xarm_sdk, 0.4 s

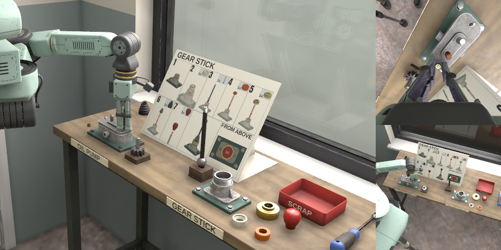R 574 51 75, 0 0 -100, 69 72 0, 14. Base. Camera -100 -1219 700, 53 75 -40, 82 -56 5
arm.set_servo_cartesian([573.8, 51.1, 75.3, -179.9, -0.2, 136.5])
arm.set_gripper_position(102)
base.move(0.0, 0.0, 0.0)

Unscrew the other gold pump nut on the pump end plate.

arm.set_servo_cartesian([574.7, 51.4, 75.2, -179.9, -0.1, 103.1])
arm.set_gripper_position(3)
base.move(0.0, 0.1, 0.0)
